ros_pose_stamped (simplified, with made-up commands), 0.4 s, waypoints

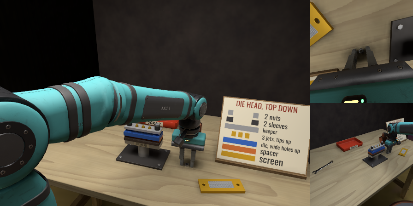R 394 -347 13, 0 0 -100, 42 91 0, 26. Base. Camera -254 -149 519, 92 -11 -38, -12 -99 0
pose: {position: {x: 0.3937, y: -0.3470, z: 0.0135}, orientation: {x: -0.217, y: -0.976, z: -0.001, w: 0.001}}
gripper: {position: 0.0260}
base: {forward: 0.0000, left: 0.0000, turn_left: 0.000}

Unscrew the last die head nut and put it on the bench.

pose: {position: {x: 0.3946, y: -0.3456, z: 0.0474}, orientation: {x: -0.217, y: -0.976, z: -0.001, w: 0.000}}
base: {forward: 0.0002, left: 0.0001, turn_left: 0.000}
